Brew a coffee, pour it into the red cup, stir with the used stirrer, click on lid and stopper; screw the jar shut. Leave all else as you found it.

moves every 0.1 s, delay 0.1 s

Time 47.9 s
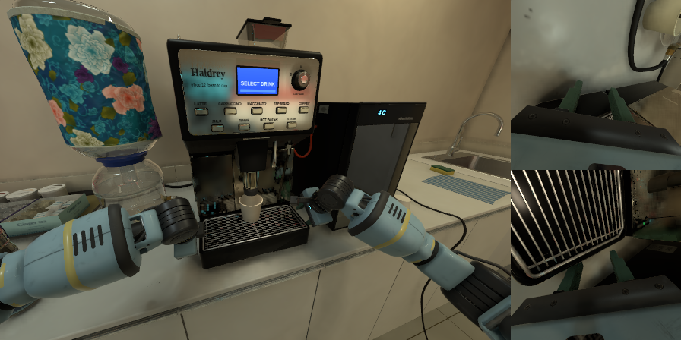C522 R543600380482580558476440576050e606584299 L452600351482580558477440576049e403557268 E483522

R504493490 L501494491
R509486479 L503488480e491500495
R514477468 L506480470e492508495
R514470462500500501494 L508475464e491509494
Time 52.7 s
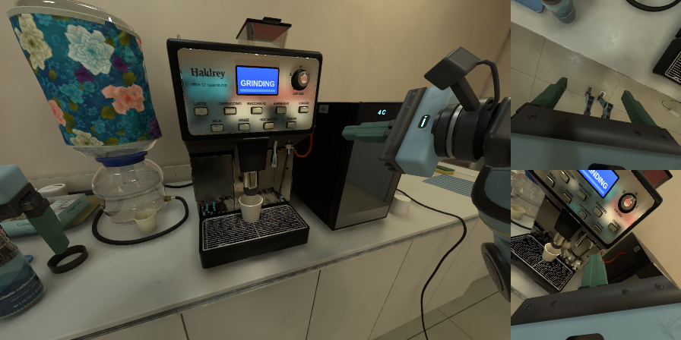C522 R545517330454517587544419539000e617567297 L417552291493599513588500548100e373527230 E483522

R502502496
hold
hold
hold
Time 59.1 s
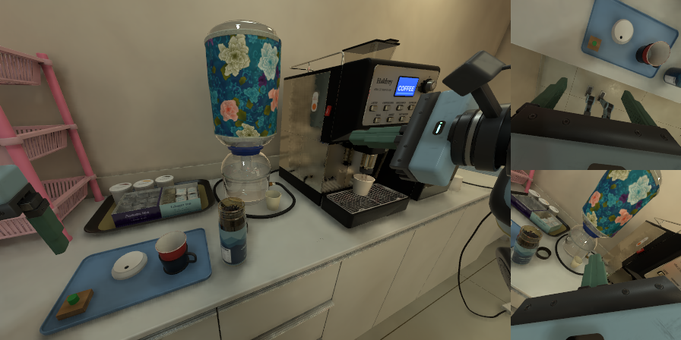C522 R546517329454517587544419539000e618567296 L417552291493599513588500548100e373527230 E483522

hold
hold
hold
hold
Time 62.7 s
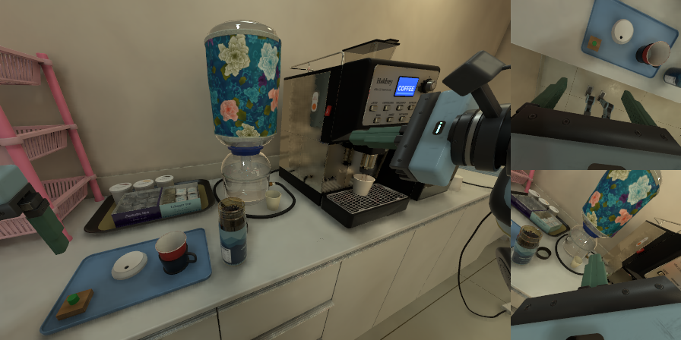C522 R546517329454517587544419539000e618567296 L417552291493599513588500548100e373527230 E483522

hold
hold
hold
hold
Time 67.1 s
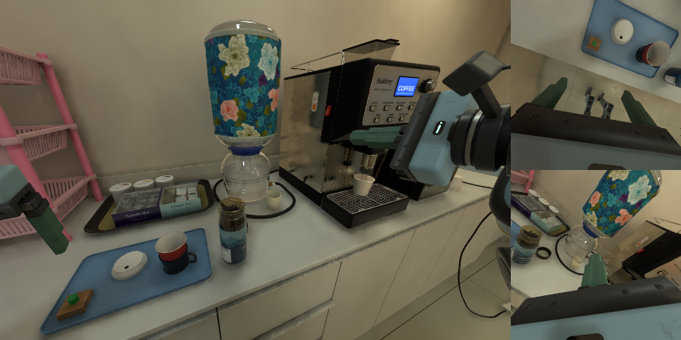C522 R546517329454517587544419539000e618567296 L417552291493599513588500548100e373527230 E483522

hold
hold
hold
hold
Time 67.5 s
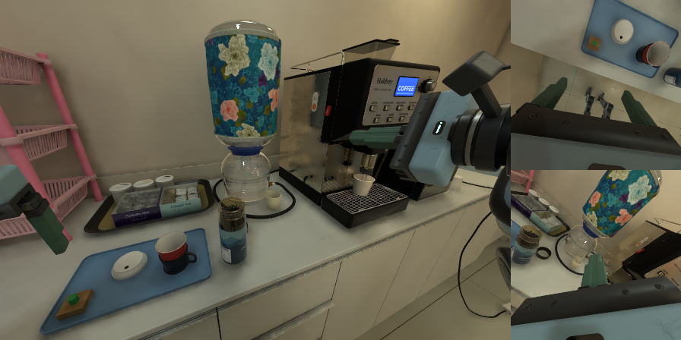C522 R546517329454517587544419539000e618567296 L417552291493599513588500548100e373527230 E483522

hold
hold
hold
hold
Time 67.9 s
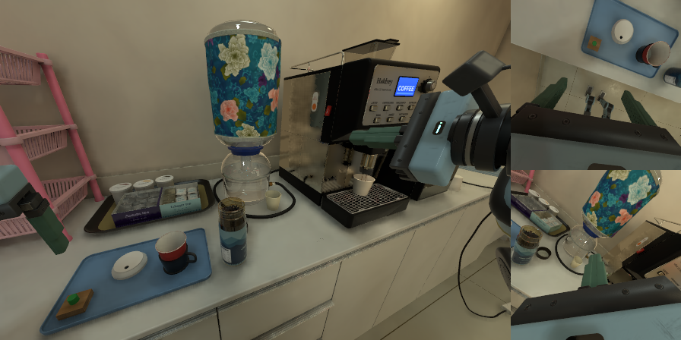C522 R546517329454517587544419539000e618567296 L417552291493599513588500548100e373527230 E483522

hold
hold
hold
hold
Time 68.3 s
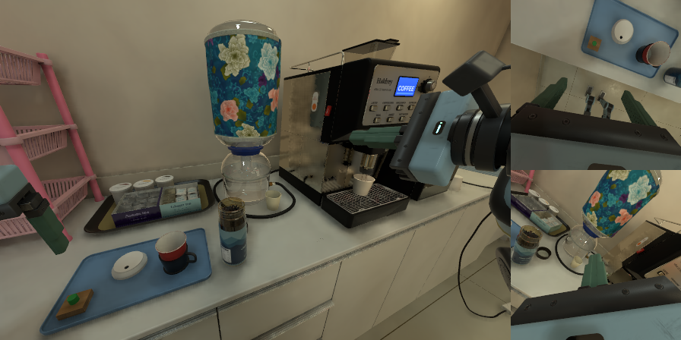C522 R546517329454517587544419539000e618567296 L417552291493599513588500548100e373527230 E483522

hold
hold
hold
hold
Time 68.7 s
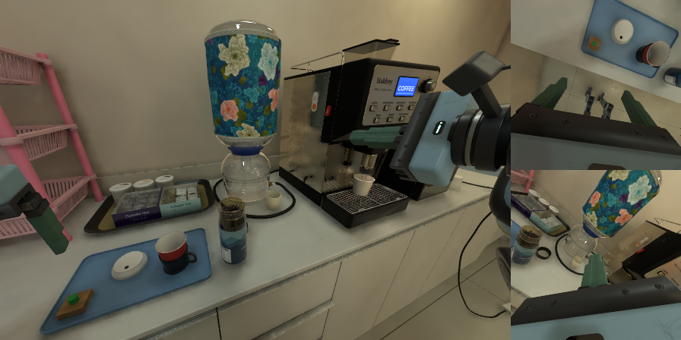C522 R546517329454517587544419539000e618567296 L417552291493599513588500548100e373527230 E483522

hold
hold
hold
hold
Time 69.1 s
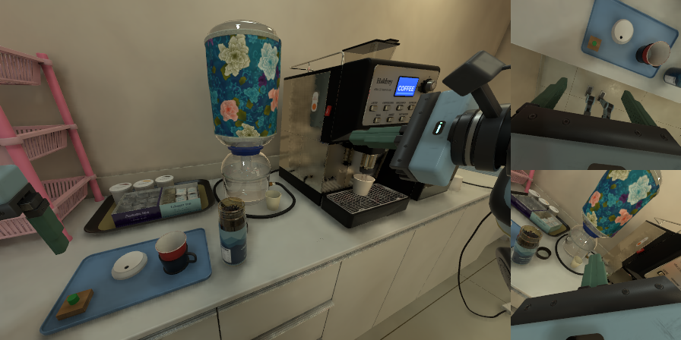C522 R546517329454517587544419539000e618567296 L417552291493599513588500548100e373527230 E483522

hold
hold
hold
hold
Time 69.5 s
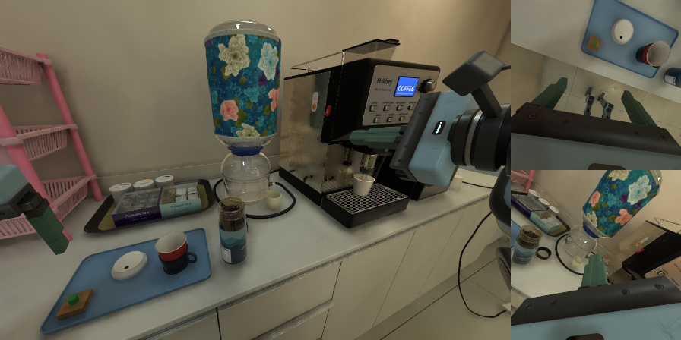C522 R546517329454517587544419539000e618567296 L417552291493599513588500548100e373527230 E483522

hold
hold
hold
hold
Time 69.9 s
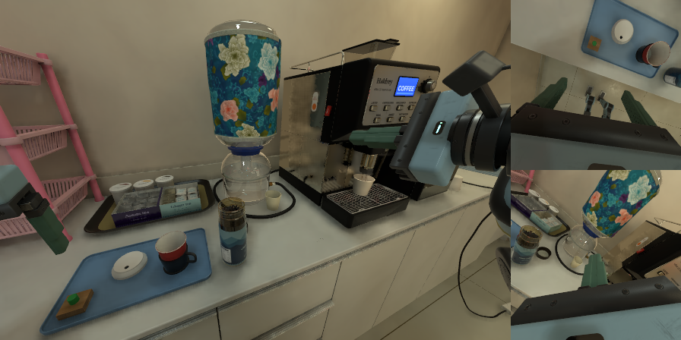C522 R546517329454517587544419539000e618567296 L417552291493599513588500548100e373527230 E483522

hold
hold
hold
hold
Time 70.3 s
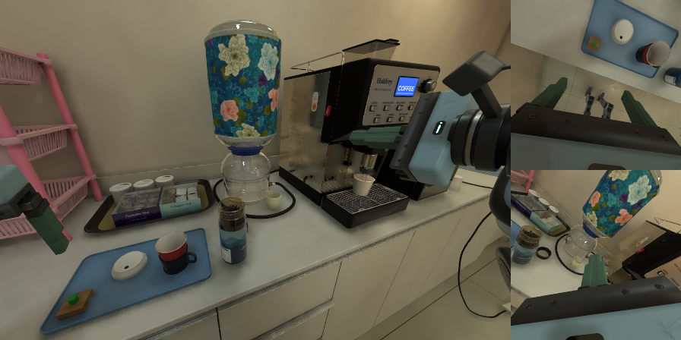C522 R546517329454517587544419539000e618567296 L417552291493599513588500548100e373527230 E483522

hold
hold
hold
hold
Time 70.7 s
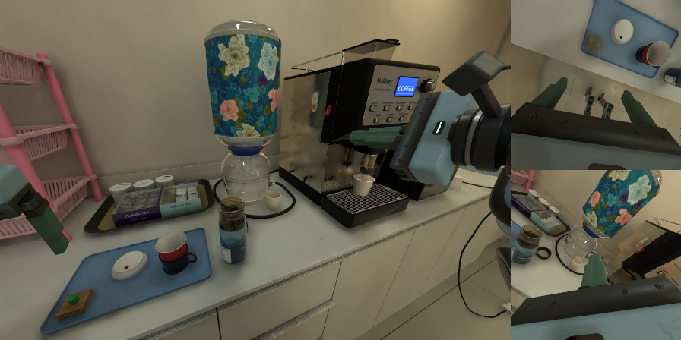C522 R546517329454517587544419539000e618567296 L417552291493599513588500548100e373527230 E483522

hold
hold
hold
hold
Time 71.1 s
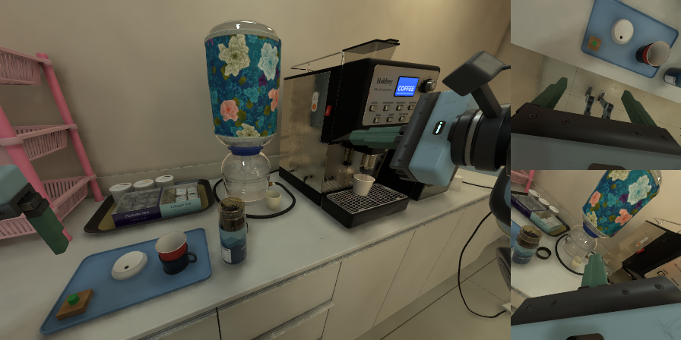C522 R546517329454517587544419539000e618567296 L417552291493599513588500548100e373527230 E483522

hold
hold
hold
hold
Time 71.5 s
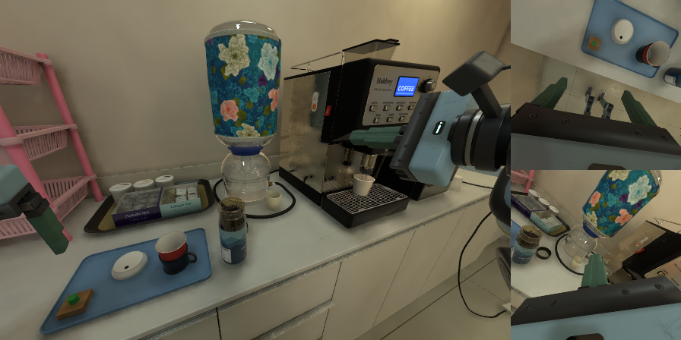C522 R546517329454517587544419539000e618567296 L417552291493599513588500548100e373527230 E483522

hold
R502505505503498489510 L499508510499501500500e502497502
R505510511506497477517 L498517521498503499500e505498508
R509515517509496466500 L498525531497504499500e507504516
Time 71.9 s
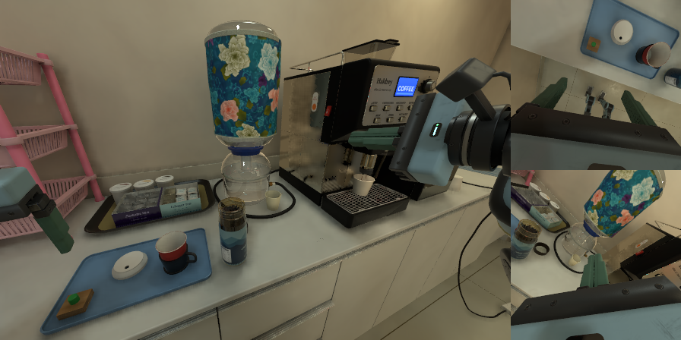C522 R547519331455521587529412537014e620566294 L416555295494599512589500546100e374526232 E483522

R510517520511494459513 L497531538497505499503
R511518521512493455500 L497534542497506499500
R512518521513493453511 L496535542497506498500
R513517520513493453500 L496535543497506498500
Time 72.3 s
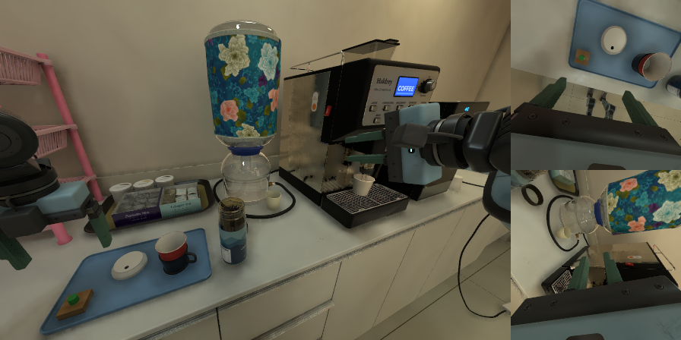C522 R551526339463531587474406523034e625563289 L415567310496600507592501540103e377530240 E483522

R513517519512494453510 L496535542497506499500
R513516518512494455500 L497534541497506499500e524514531
R513515518511493457508 L497531539497506499500e526512529
R515516519508492459500 L497525531498504499500
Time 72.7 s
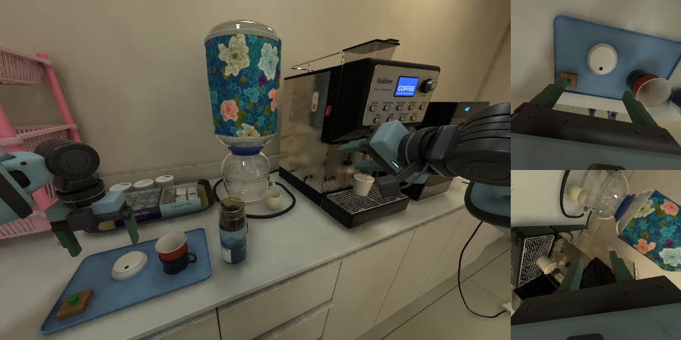C522 R556533347478535591419442503055e628560286 L414582328499600502595500531103e386537253 E483522

R517519521505492460509 L498517521499503500500
R520523522503491458500 L499508511
R523525523502490455509
R525524522502489453500 L500500500
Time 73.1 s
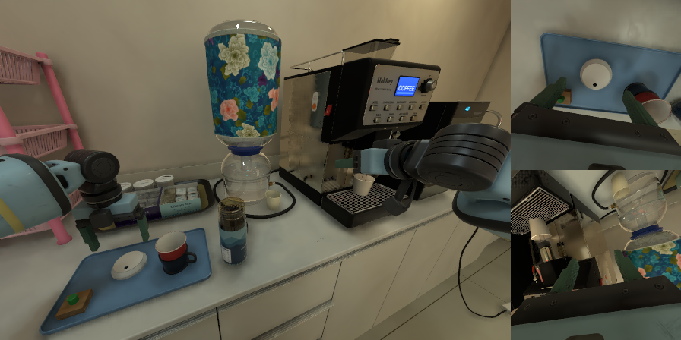C522 R566543358491540591401510486075e632559282 L413588336500600500596500528103e394541261 E483522

R526523521503489452509
R528523521503489452500
R530524522502489452509
R531525522502490453500
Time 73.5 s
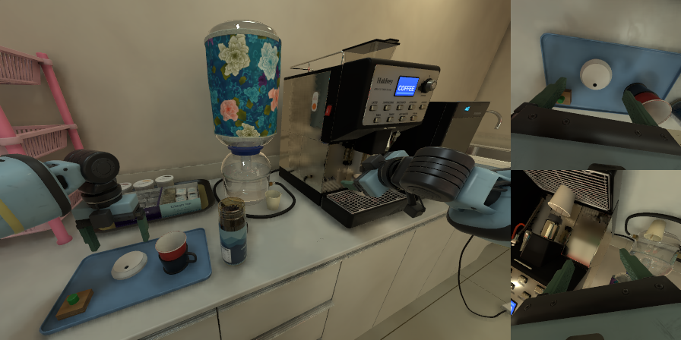C522 R578553368504538592436572473093e635558277 L413588336500600500596500528103e394541261 E483522

R530525522502490456500
R526520518502490460500
R521516514501491464500
R519515513501490461500
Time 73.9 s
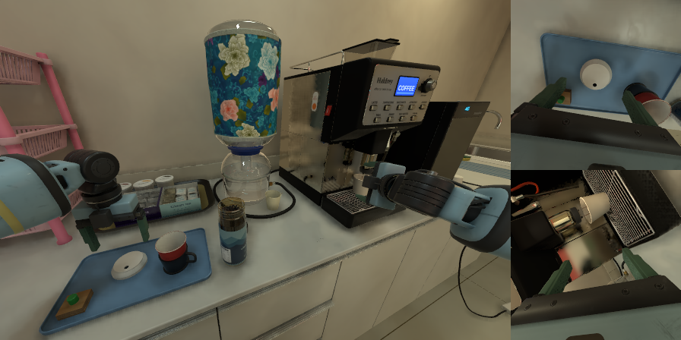C522 R589562376512531594493595470093e638558272 L413588336500600500596500528103e394541261 E483522

R519515514501488457503
R520515515501487454500
R520516515501487453500
R521517515501487453500
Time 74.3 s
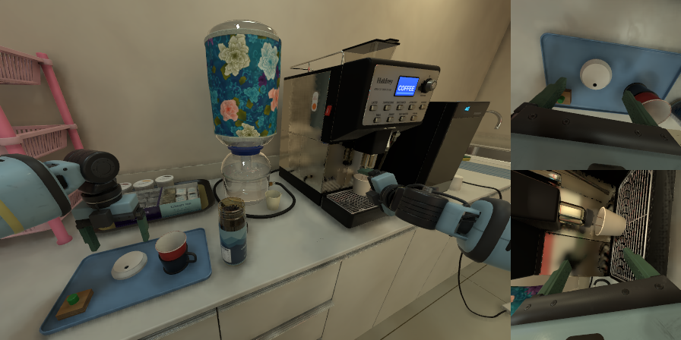C522 R598569382511521597559577476096e640557269 L413588336500600500596500528103e394541261 E483522

R521518516500487453500
R521518516500488455500
R520517515501488458500
R516514511501490466500
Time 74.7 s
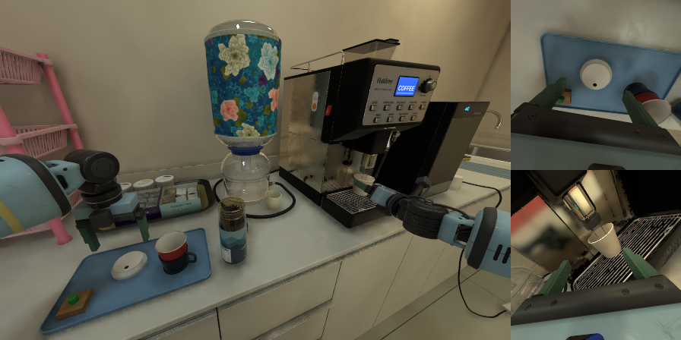C522 R607577389505515599597522492096e640558268 L413588336500600500596500528103e394541261 E483522

R511510508501494476500
R505505504500497488500
R501502501
hold
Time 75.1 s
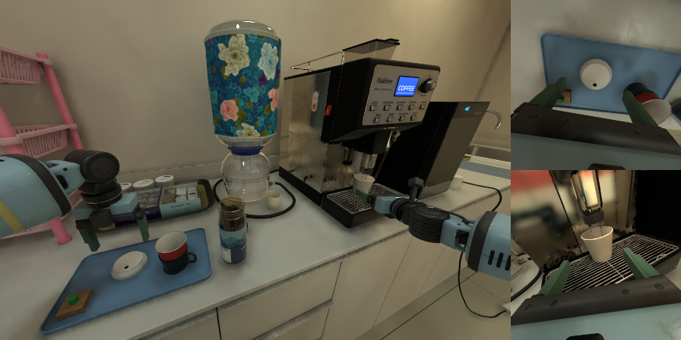C522 R610579391502514599600500498096e640558268 L413588336500600500596500528103e394541261 E483522

hold
hold
hold
hold
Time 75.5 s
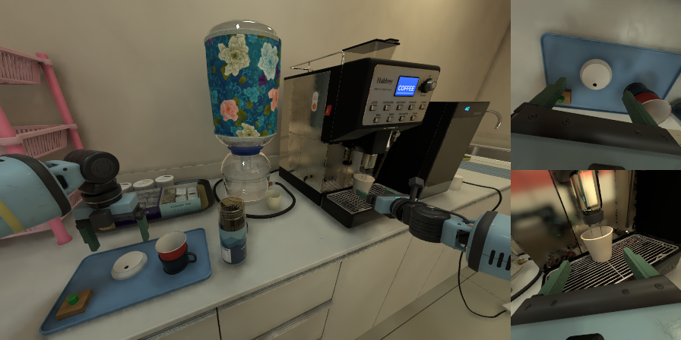C522 R610579391502514599600500498096e640558268 L413588336500600500596500528103e394541261 E483522

hold
hold
hold
hold
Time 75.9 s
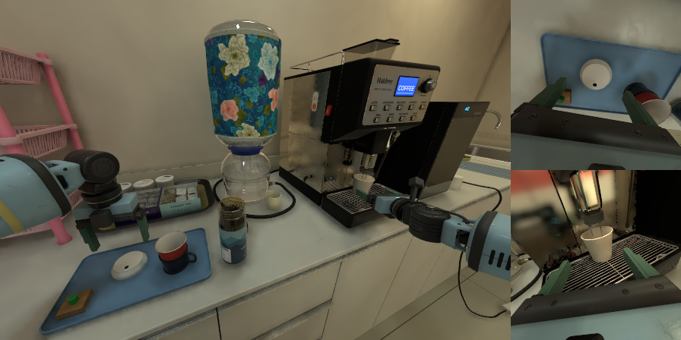C522 R610579391502514599600500498096e640558268 L413588336500600500596500528103e394541261 E483522

hold
hold
hold
hold
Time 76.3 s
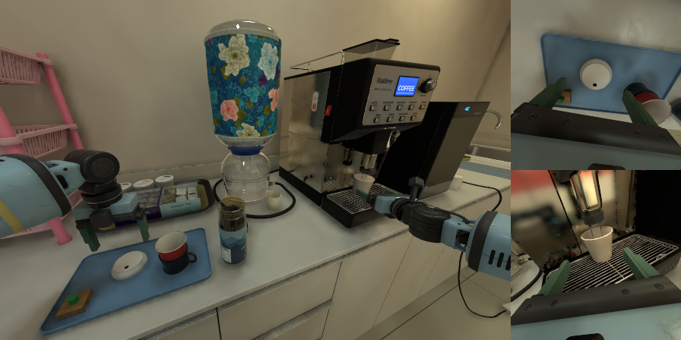C522 R610579391502514599600500498096e640558268 L413588336500600500596500528103e394541261 E483522

hold
hold
hold
hold
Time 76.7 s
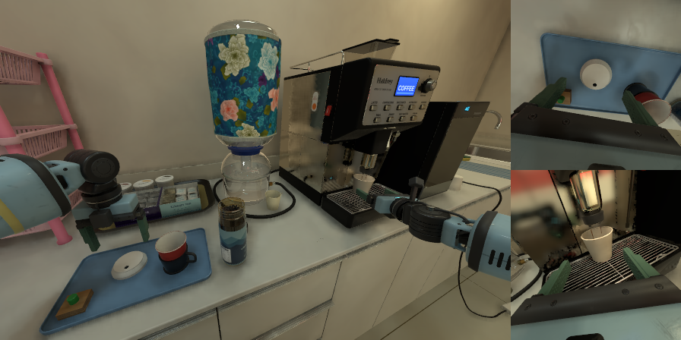C522 R610579391502514599600500498096e640558268 L413588336500600500596500528103e394541261 E483522

hold
hold
hold
hold
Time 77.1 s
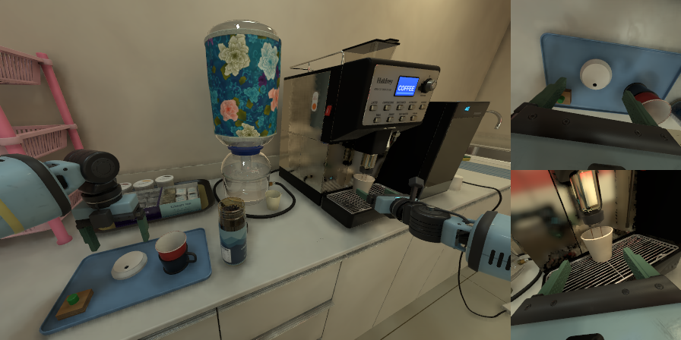C522 R610579391502514599600500498096e640558268 L413588336500600500596500528103e394541261 E483522

hold
hold
hold
hold
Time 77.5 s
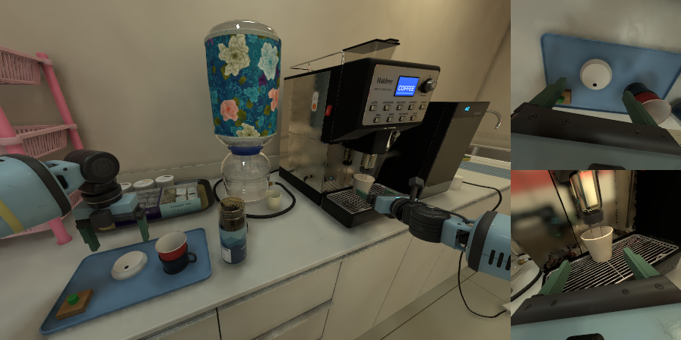C522 R610579391502514599600500498096e640558268 L413588336500600500596500528103e394541261 E483522

hold
hold
hold
hold
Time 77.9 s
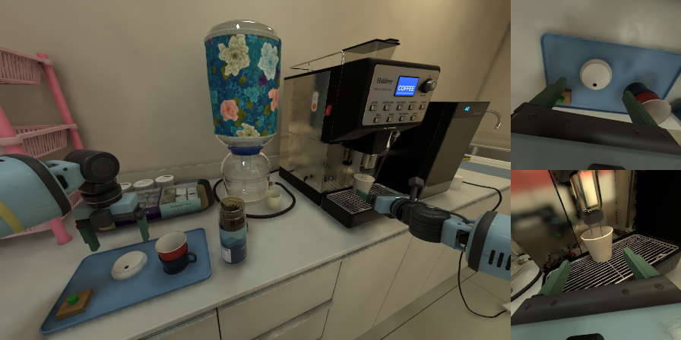C522 R610579391502514599600500498096e640558268 L413588336500600500596500528103e394541261 E483522

hold
hold
hold
hold
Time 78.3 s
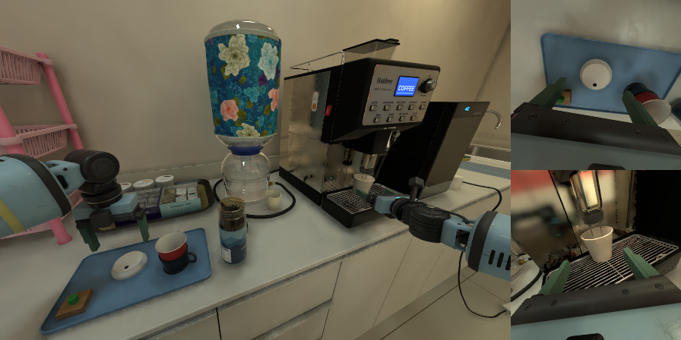C522 R610579391502514599600500498096e640558268 L413588336500600500596500528103e394541261 E483522

hold
hold
hold
hold
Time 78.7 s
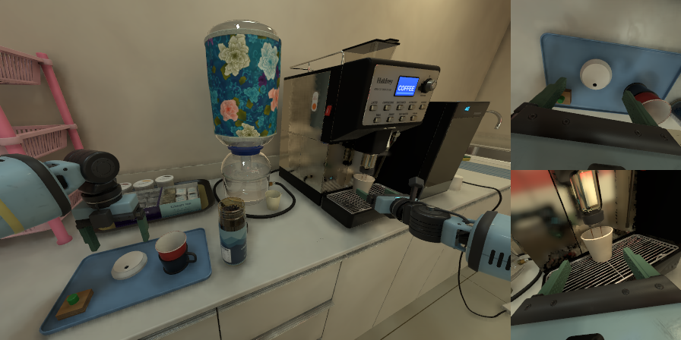C522 R610579391502514599600500498096e640558268 L413588336500600500596500528103e394541261 E483522

hold
hold
hold
hold
